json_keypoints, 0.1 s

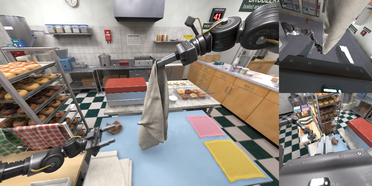R 505 -181 1565, 38 80 -47, 92 -36 14, 3. L 457 56 1238, -1 -97 26, 100 -1 -1, 70. Base. Head -12 32. Camera 139 -19 1661, 83 -17 -52, -20 -98 0
{"right": {"points": [459.8, -276.8, 1621.1, 494.5, -176.7, 1563.6, 515.9, -185.0, 1566.8]}, "left": {"points": [458.1, 171.6, 1206.7, 502.5, 55.5, 1237.7, 412.4, 56.1, 1238.4]}, "base": [0.0, 0.0, 0.000], "head": [-0.201, 0.551]}

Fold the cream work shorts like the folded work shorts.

{"right": {"points": [458.6, -276.5, 1621.5, 494.8, -176.8, 1564.6, 513.3, -183.9, 1567.4]}, "left": {"points": [456.8, 171.7, 1206.6, 501.7, 55.7, 1237.5, 411.6, 56.0, 1238.2]}, "head": [-0.200, 0.551]}
